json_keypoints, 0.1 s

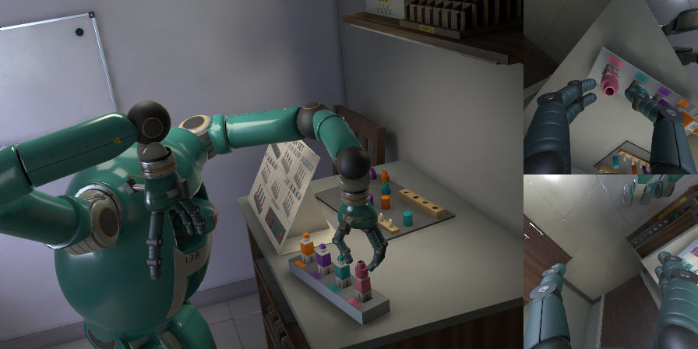R 307 -315 346, 0 0 -100, 0 100 0, 126, tips 0 -75 146, 12 74 147, -12 74 147. L 541 29 135, -1 -1 -100, -98 19 1, 40, tips 0 29 145, 12 -28 147, -12 -28 147. Base. Camera 861 -1082 832, -40 84 -37, 92 37 -14
{"right": {"points": [306.5, -315.2, 466.0, 306.9, -387.9, 345.8, 306.8, -241.8, 346.2], "thumb": [0.0, -74.9, 145.6], "index": [11.5, 73.6, 146.7], "middle": [-11.5, 73.6, 146.7]}, "left": {"points": [542.2, 30.0, 255.1, 511.0, 34.3, 135.5, 570.3, 23.1, 134.8], "thumb": [0.0, 29.0, 145.5], "index": [11.5, -28.4, 146.7], "middle": [-11.5, -28.5, 146.9]}, "base": [0.0, 0.0, 0.000]}

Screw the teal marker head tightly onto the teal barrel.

{"right": {"points": [306.5, -314.8, 466.0, 306.9, -387.5, 345.8, 306.8, -241.4, 346.2]}, "left": {"points": [544.0, 70.2, 266.1, 512.5, 69.8, 146.5, 572.9, 67.4, 145.8], "thumb": [0.0, 28.5, 145.1], "index": [11.5, -28.0, 147.0], "middle": [-11.5, -28.1, 146.8]}, "base": [-0.1, 0.1, 0.000]}
